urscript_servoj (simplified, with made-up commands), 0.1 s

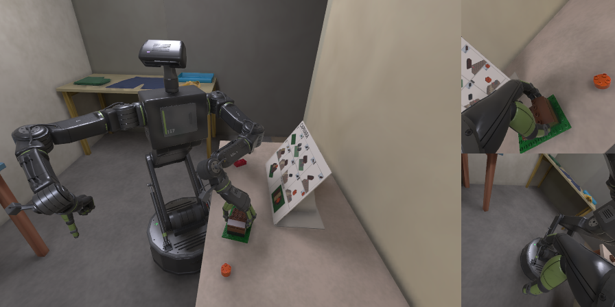R joints 99 71 -109 88 110 -113 -151, 341 -450 71, 0 -1 -100, -98 19 0, 86, tips 15 -4 124, 24 97 125, 7 97 125, -10 40 66, -22 39 59. L joints 82 5 -86 71 46 -103 108, 582 34 65, 1 0 -100, -69 -73 0, 57, tips 15 -9 124, 24 -81 125, 6 -81 125, -10 -43 56, -22 -42 51. Torso joints 307. Base. Camera 1042 -261 680, -74 42 -52, 48 88 2
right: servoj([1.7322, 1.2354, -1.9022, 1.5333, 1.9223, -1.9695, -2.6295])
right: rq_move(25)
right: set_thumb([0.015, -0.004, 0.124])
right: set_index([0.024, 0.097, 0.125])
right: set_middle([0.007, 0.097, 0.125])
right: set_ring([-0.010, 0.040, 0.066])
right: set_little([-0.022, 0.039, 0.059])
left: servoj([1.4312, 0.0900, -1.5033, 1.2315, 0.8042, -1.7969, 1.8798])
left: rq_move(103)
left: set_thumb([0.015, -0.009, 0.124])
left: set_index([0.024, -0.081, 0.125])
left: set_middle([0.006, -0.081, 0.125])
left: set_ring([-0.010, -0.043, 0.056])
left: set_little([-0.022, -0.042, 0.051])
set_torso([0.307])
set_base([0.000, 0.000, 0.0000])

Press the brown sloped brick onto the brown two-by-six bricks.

right: servoj([1.7314, 1.2333, -1.9025, 1.5303, 1.9225, -1.9696, -2.6306])
right: set_middle([0.007, 0.098, 0.125])
right: set_little([-0.021, 0.040, 0.060])
left: servoj([1.4192, 0.0875, -1.5080, 1.2220, 0.7969, -1.7843, 1.8805])
left: rq_move(143)
left: set_thumb([0.018, -0.046, 0.117])
left: set_index([0.022, -0.062, 0.122])
left: set_middle([0.006, -0.062, 0.120])
left: set_ring([-0.011, -0.043, 0.056])
set_base([0.000, 0.000, -0.0002])
